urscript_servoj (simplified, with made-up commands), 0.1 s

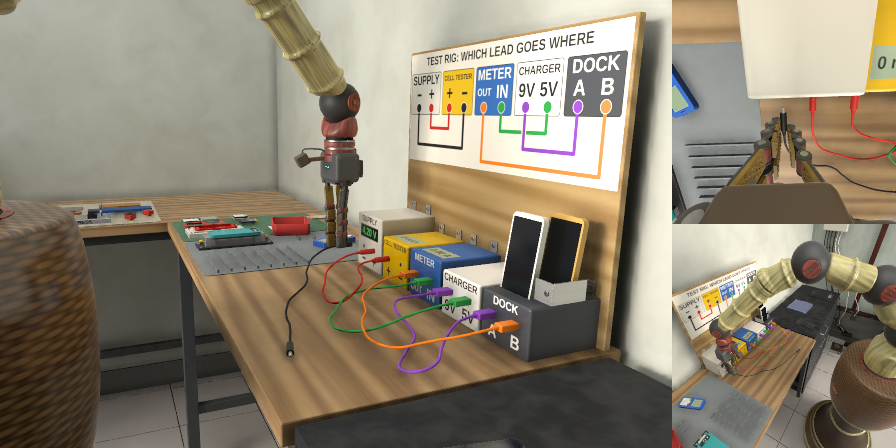R joints 11 43 23 68 0 45 23, 720 -136 67, 0 0 -100, -57 -82 0, 9. Torso joints 266. Base. Camera -234 -738 328, 83 53 -20, 54 -84 0
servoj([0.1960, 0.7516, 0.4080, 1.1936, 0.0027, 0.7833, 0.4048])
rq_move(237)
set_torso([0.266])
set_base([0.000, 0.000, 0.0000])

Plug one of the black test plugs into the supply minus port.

servoj([0.2005, 0.7762, 0.4015, 1.1684, -0.0023, 0.7817, 0.4109])
rq_move(255)
set_base([0.000, 0.000, 0.0002])
